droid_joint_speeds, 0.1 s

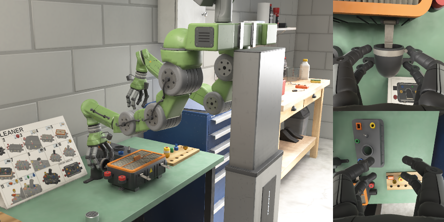R joints 7 21 75 22 132 134 -145, 643 -258 1060, 21 0 -98, -1 -100 0, 53, tips 18 -34 146, 18 35 147, -18 34 146, -18 -34 146. L joints -12 31 28 38 131 138 52, 576 78 854, -21 -1 -98, -3 100 0, 64, tips 18 40 147, 18 -40 147, -18 -40 146, -18 40 147. Torso joints 717. Base. Camera -584 1255 1480, 55 -80 -23, -82 -57 1

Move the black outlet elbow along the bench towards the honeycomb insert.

[0.00, 0.00, 0.00, 0.00, 0.00, 0.00, 0.00, 0.58, 0.000, 0.000, 0.000, 0.000, 0.000, 0.000, 0.000, 0.000, 0.000, 0.000, 0.000, 0.000, 0.00, 0.00, 0.00, 0.00, 0.00, 0.00, 0.00, 0.67, 0.000, -0.021, 0.000, 0.000, 0.018, 0.000, 0.000, 0.018, 0.000, 0.000, -0.018, 0.000, 0.000, 0.000, 0.000, 0.00]
